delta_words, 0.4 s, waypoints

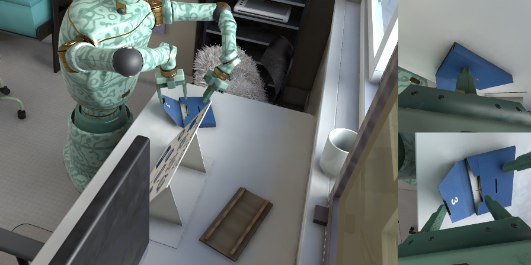R -24 978 1346, 17 99 2, 97 -17 14, 90. L 110 1027 1415, -44 86 -26, 49 -1 -87, 0. Base. Camera 1065, 6 65 76, 100 -9 0

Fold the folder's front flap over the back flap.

R left 56 down 15 near 9 tipnear 1 tipleft 8 close 40 L left 1 down 3 away 1 tipaway 0 B500500500
